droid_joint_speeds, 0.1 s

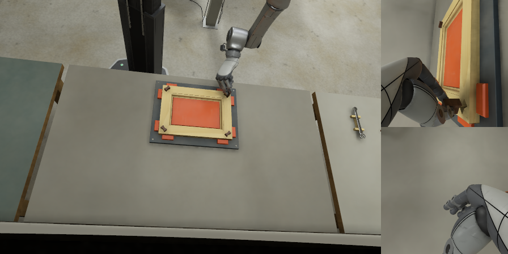R joints 38 23 -35 131 -11 -59 140, 608 -10 558, 44 88 17, 89 -45 2, 104, tips 9 -10 133, 25 112 135, 7 113 135, -11 113 131. L joints -48 95 -51 103 -76 -65 128, 128 644 67, 24 60 -76, -96 26 -10, 0, tips 17 -40 134, 18 -59 135, 7 -49 68, -11 -47 60. Torso joints 885. Base. Camera 772 671 955, -40 -9 -91, -49 86 14

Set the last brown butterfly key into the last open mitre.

[0.00, 0.00, 0.00, 0.00, 0.00, 0.00, 0.00, 0.00, 0.000, 0.000, 0.000, 0.000, 0.000, 0.000, 0.000, 0.000, 0.000, 0.000, 0.000, 0.000, 0.05, 0.07, -0.05, -0.12, -0.31, 0.23, 0.07, 1.00, 0.000, 0.000, 0.000, 0.000, 0.000, 0.000, 0.000, 0.000, 0.000, 0.000, 0.000, 0.000, 0.000, 0.000, 0.000, 0.00]
